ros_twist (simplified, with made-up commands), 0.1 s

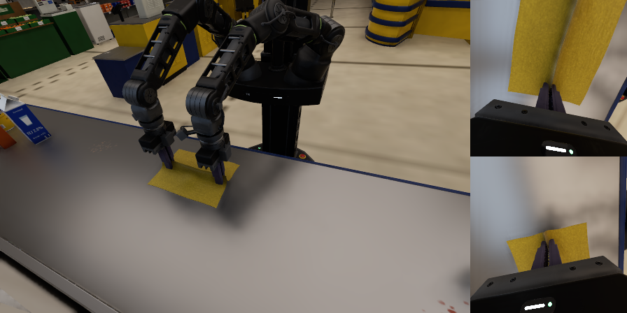R 632 -193 834, 0 0 -100, -100 0 0, 5. L 638 3 834, 0 0 -100, -100 0 0, 4. Camera 1010 270 1329, -65 -36 -67, -40 91 -10

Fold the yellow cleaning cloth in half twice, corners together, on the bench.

right_twist: {linear: {x: 0.016, y: -0.005, z: 0.087}, angular: {x: 0.00, y: -0.12, z: 0.05}}
right_gripper: {position: 0.007}
left_twist: {linear: {x: -0.004, y: -0.007, z: 0.082}, angular: {x: 0.02, y: -0.07, z: 0.03}}
left_gripper: {position: 0.007}
